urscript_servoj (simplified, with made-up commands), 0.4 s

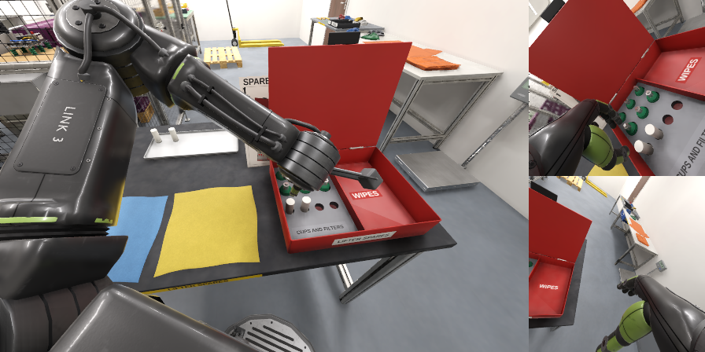R joints -12 132 42 79 119 -81 17, 453 -366 434, 0 0 -100, 100 0 0, 96, tips 15 -12 123, 21 106 124, 4 106 125, -13 107 122, -28 104 102. L joints 120 21 -110 125 69 -88 110, 421 63 132, 9 14 -99, -98 -13 -11, 39, tips 15 -20 124, 24 -74 125, 7 -74 125, -10 -41 66, -22 -39 60. Torso joints 365. Base. Head 20 46. Camera 97 25 485, 65 24 -72, 34 -94 0
right: servoj([-0.2090, 2.3023, 0.7245, 1.3714, 2.0751, -1.4211, 0.2953])
right: rq_move(0)
right: set_thumb([0.015, -0.012, 0.123])
right: set_index([0.021, 0.106, 0.124])
right: set_middle([0.004, 0.106, 0.125])
right: set_ring([-0.013, 0.107, 0.122])
right: set_little([-0.028, 0.104, 0.102])
left: servoj([2.0961, 0.3583, -1.9189, 2.1876, 1.2079, -1.5409, 1.9256])
left: rq_move(150)
left: set_thumb([0.015, -0.020, 0.124])
left: set_index([0.024, -0.074, 0.125])
left: set_middle([0.007, -0.074, 0.125])
left: set_ring([-0.010, -0.041, 0.066])
left: set_little([-0.022, -0.039, 0.060])
set_torso([0.365])
set_base([0.000, 0.000, 0.0000])
set_head([0.3484, 0.8011])

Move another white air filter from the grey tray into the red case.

right: servoj([-0.2105, 2.3033, 0.7252, 1.3648, 2.0764, -1.4232, 0.2910])
left: servoj([2.1721, 0.6454, -1.9949, 2.3345, 1.1763, -1.5318, 1.8315])
left: set_middle([0.007, -0.075, 0.125])
left: set_ring([-0.010, -0.040, 0.065])
set_torso([0.364])
set_base([0.000, 0.000, 0.0001])
set_head([0.3459, 0.8008])
